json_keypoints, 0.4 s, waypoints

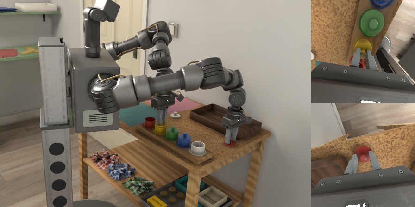R 636 -228 26, 0 0 -100, -91 -41 0, 34. L 347 -91 83, 0 0 -100, -88 -48 0, 17. Base. Camera -124 -1337 687, 31 88 -36, 95 -31 6
{"right": {"points": [635.7, -228.2, 145.6, 660.6, -216.9, 25.7, 611.5, -238.8, 25.5]}, "left": {"points": [347.2, -91.1, 202.8, 330.5, -99.8, 82.8, 362.9, -82.2, 82.7]}, "base": [0.0, 0.0, 0.000]}

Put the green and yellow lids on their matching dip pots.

{"left": {"points": [347.3, -90.6, 196.8, 332.0, -98.7, 76.9, 361.7, -82.5, 76.7]}}
